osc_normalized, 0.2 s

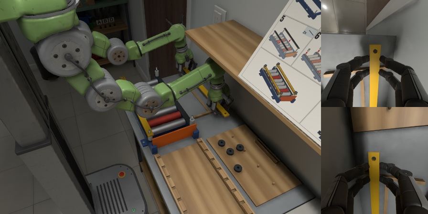R 645 -130 49, 25 0 -97, -97 0 -25, 19, tips 18 -18 146, 18 18 147, -18 17 146, -18 -18 146. L 646 197 49, 25 0 -97, 97 0 25, 19, tips 18 18 146, 18 -17 146, -18 -18 146, -18 18 146. Base. Camera 118 -758 799, 25 69 -68, 92 -39 -5

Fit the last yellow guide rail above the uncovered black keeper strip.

[-0.265, -0.002, 0.067, -0.001, -0.001, -0.007, 0.93, 0.000, 0.000, 0.000, 0.000, 0.000, 0.000, 0.000, 0.000, 0.000, 0.000, 0.000, 0.000, -0.262, 0.002, 0.066, 0.004, 0.006, 0.001, 0.93, 0.000, 0.000, 0.000, 0.000, 0.000, 0.000, 0.000, 0.000, 0.000, 0.000, 0.000, 0.000, 0.000, 0.000, 0.000]
